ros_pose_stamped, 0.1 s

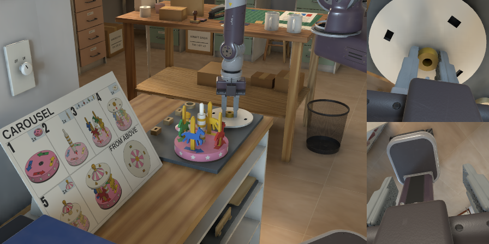R 311 -160 988, 0 0 -100, 0 -100 0, 94. L 358 321 799, 1 0 -100, 53 85 1, 27. Base. Camera -824 1118 1422, 80 -42 -42, -47 -88 -1
right_pose: {position: {x: 0.3111, y: -0.1603, z: 0.9876}, orientation: {x: 1.000, y: 0.000, z: -0.001, w: 0.000}}
right_gripper: {position: 0.0940}
left_pose: {position: {x: 0.3579, y: 0.3211, z: 0.7995}, orientation: {x: 0.275, y: 0.961, z: 0.002, w: 0.003}}
left_gripper: {position: 0.0271}
base: {forward: 0.0000, left: 0.0000, turn_left: 0.000}

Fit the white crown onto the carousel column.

right_pose: {position: {x: 0.3110, y: -0.1604, z: 0.9876}, orientation: {x: 1.000, y: 0.000, z: -0.001, w: 0.000}}
left_pose: {position: {x: 0.3580, y: 0.3212, z: 0.7998}, orientation: {x: 0.275, y: 0.961, z: 0.002, w: 0.003}}
left_gripper: {position: 0.0000}
base: {forward: -0.0001, left: 0.0000, turn_left: 0.000}
